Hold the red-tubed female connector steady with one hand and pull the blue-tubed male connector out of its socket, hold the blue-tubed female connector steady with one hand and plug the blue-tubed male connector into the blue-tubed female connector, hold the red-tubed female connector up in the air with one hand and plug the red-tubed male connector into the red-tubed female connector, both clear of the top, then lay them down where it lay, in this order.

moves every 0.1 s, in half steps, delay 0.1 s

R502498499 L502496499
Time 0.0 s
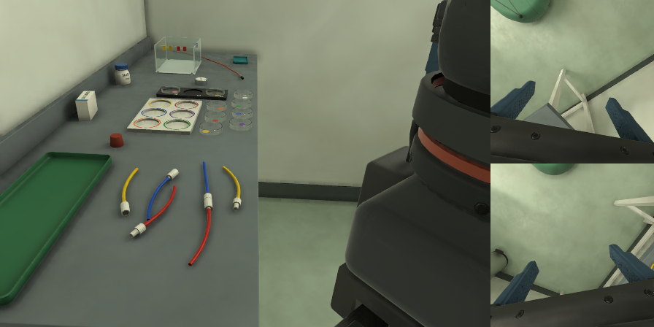C529 R587542407500600500422500438110e697502468 L522548278500600500422500438110e545539163

R491502499 L497502514
R471510499497504499500 L491510536503504501500e469498530
R445520499497508497500 L480520561503508503500e454500546
R422530501494510496460 L470524582504510505460e442484557
R410534499494512496460 L467528597507510506460e440464563
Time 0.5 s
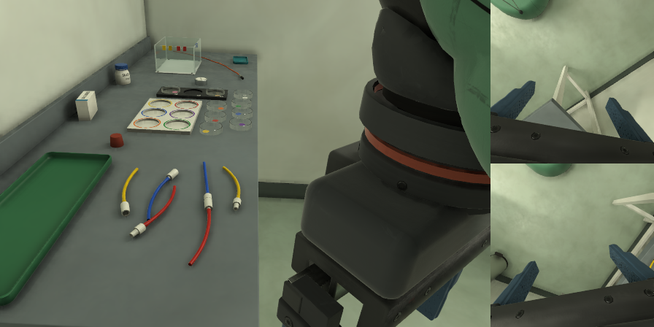C529 R578545407502600498419500441100e691503466 L518551288499600502419500441099e540539168

R412534498492516497460 L468526598509512505460e445450560
R412530498491518495460 L468522598509514507460
R412532498490518496460 L469522600509516507460
R412532496490518496464 L467522601511516506475
R410534497490520496500 L467522601511516506500
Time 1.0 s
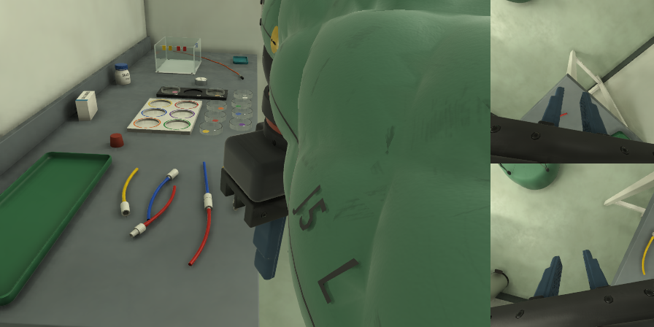C529 R553555407507599488411500454023e670510459 L508559315495600508413500452019e525525185

R407534496488520497500 L467522601511516506500
R410534497488520498500 L467522601513516505500e464422578
R410532497488520498500 L467522601513518505500e466424584
R408532498488520498500 L467522601513518505500e468434588
R406534499490518498500 L469530602513518505500e470436598
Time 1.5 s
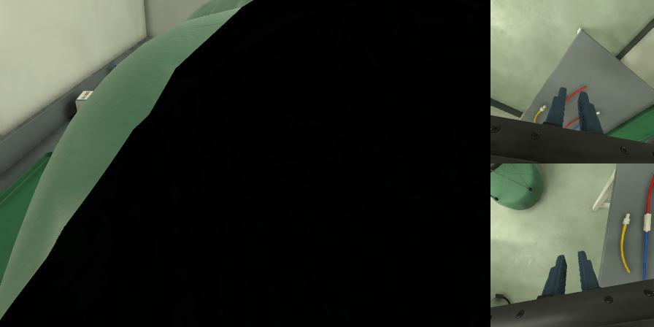C529 R527565407508597475404500471019e650518447 L498566342493598519406500466019e515507204

R406534499491518499500 L469532602515518505500e473440601
R408534498491516499500 L471534599515518505500e478442601
R410530499492514501500 L471540595514518503500e480452606
R420528497494510502500 L476542582512516503500e484462600
R433524500498506501500 L482544566510514502500e486476589
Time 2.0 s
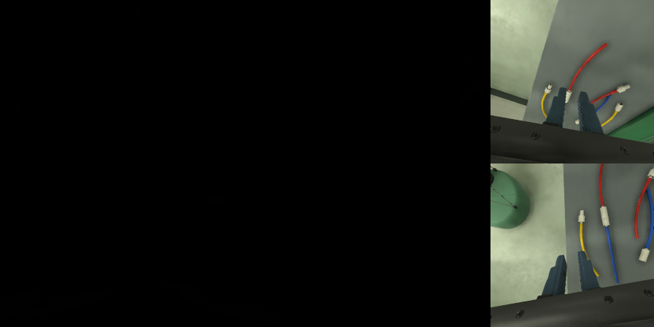C529 R501575406505594466401500485019e628525427 L489577369495595530402500482019e509491228

R447516499 L492540547508510503500e490478578
R464510498 L498534525e493488560
R485506500 L503520512e494500542
R500500500 L502506506502500499500
R507496501501500502500 L503498503
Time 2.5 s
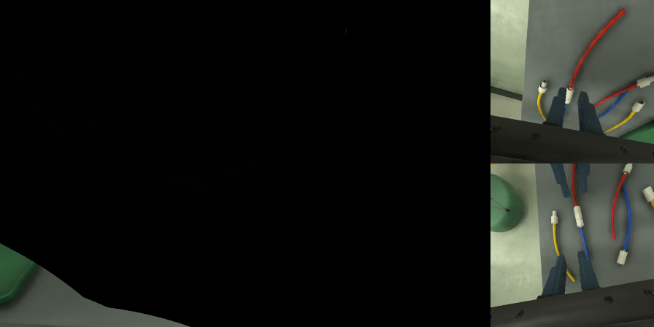C529 R489580406505594465401501487019e614527407 L487587377495594535401500487019e508484243

hold
hold
hold
L504496498
L506494498
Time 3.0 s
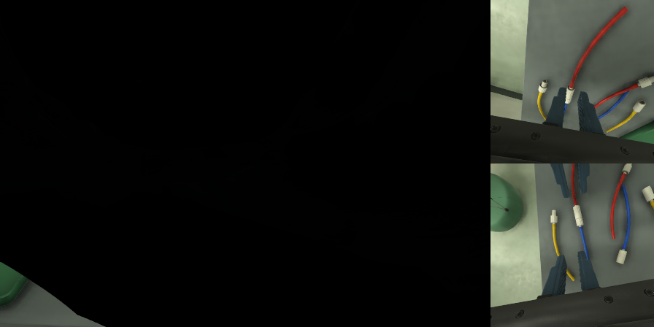C529 R489580406505594465401500487019e614527407 L487587378496594535401500487019e508485243

L506492498
R507496497
hold
hold
L503510501
L502524506
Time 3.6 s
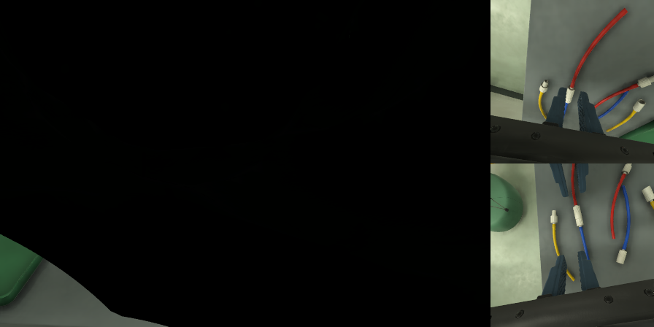C529 R489580406505594465401500487019e614527407 L487587377496594535401500487019e508485242

L502528506
L502528506
R508496499 L502522504e494504533
L503516503e495502535
Le496502526
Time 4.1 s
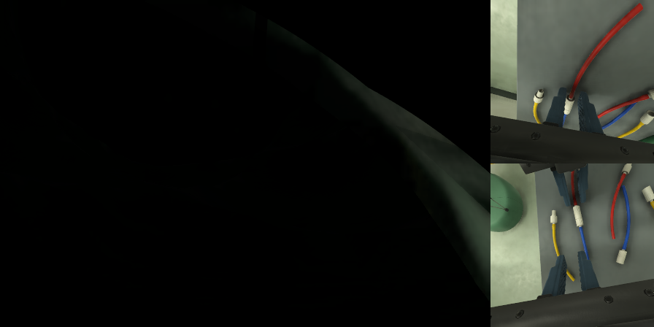C529 R489580406505594465401500487019e614527407 L487595379496594535401500487019e507485247

hold
hold
R507498497 L504498498500498500481
hold
R508496499
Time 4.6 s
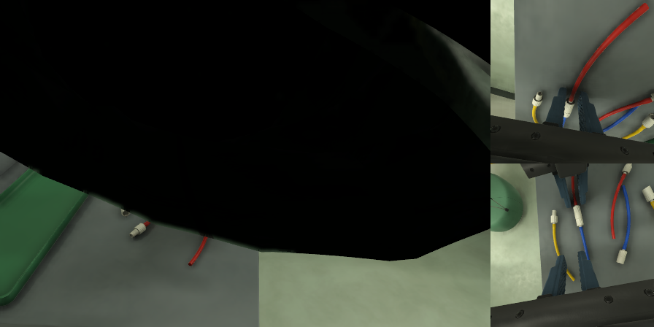C529 R489580406505594465401500487019e614527407 L487596379495594535401500487016e507484248

L502496499
hold
hold
hold
R509496481 L514482498
R510498463 L527470497499502503500
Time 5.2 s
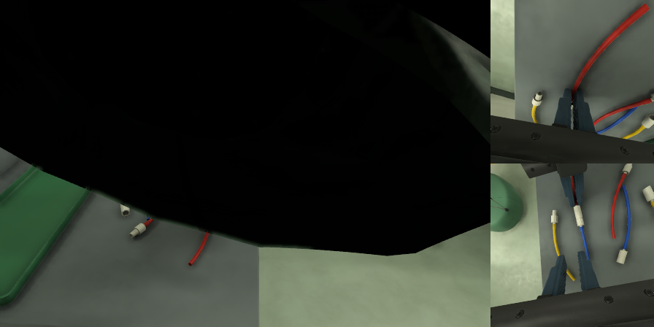C529 R490580406505594465401500487019e614527408 L487595379496594535401500486005e507484248

R512498456 L535472496
R513500453 L535482496
R509508466 L521492498
R506514478 L509496501
hold
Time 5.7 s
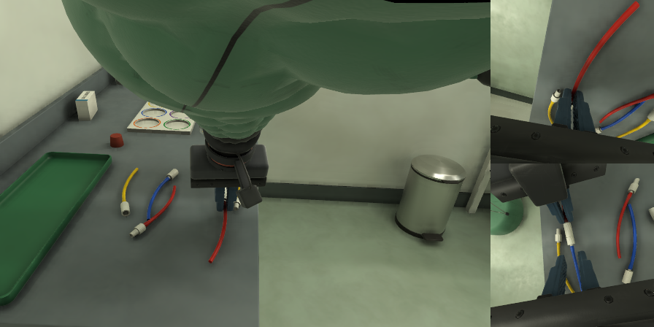C529 R491581396505594465401500487019e617528412 L494591378495594535401499487005e509481247

R505500496
hold
hold
hold
hold
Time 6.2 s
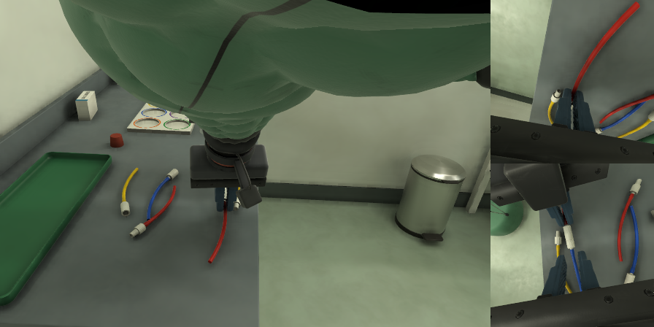C529 R491582395505594465401500487019e617529412 L494591379495594535401499487005e509481247

R504512498
R506526498
R507532495501502502500
R507530495
R505524496
